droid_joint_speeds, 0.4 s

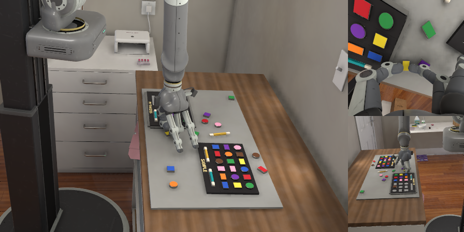R joints 6 48 -2 129 -15 2 62, 438 -59 18, 2 -3 -100, 57 -82 4, 10, tips 0 -18 158, 30 124 157, 0 16 161, -30 124 157. Torso joints 927. Base. Camera 517 -1406 899, -4 86 -52, 99 10 8

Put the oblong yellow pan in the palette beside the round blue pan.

[0.00, -0.01, 0.00, 0.01, 0.00, 0.01, 0.00, 1.00, 0.000, -0.001, -0.003, 0.000, -0.023, 0.016, 0.000, -0.002, -0.004, 0.000, -0.018, 0.015, 0.000, 0.000, 0.000, 0.000]
